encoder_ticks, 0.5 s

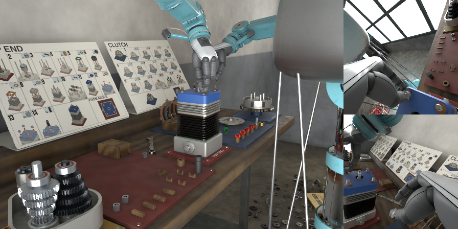R joints 50 4 -28 35 79 -71 -53, 515 -29 211, -32 39 -86, 51 84 19, 21, tips 15 29 125, 21 65 125, 4 65 125. L joints 64 16 -86 70 92 -105 -136, 366 129 205, -1 0 -100, 98 -22 -1, 1, tips 16 -35 124, 16 -57 126, 7 -45 63. Torso joints 513. Base. Camera -311 704 340, 80 -55 -23, -57 -82 -1
2614,2090,1733,2448,2947,1238,1440,21,15,29,125,21,65,125,4,65,125,2775,2235,1065,2846,3095,851,497,1,16,-35,124,16,-57,126,7,-45,63,513,0,0,2048

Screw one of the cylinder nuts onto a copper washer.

2615,2089,1733,2445,2947,1238,1438,21,16,29,124,21,65,125,4,65,125,2775,2234,1065,2846,3094,848,495,0,17,-49,120,19,-38,119,7,-45,63,513,0,0,2048
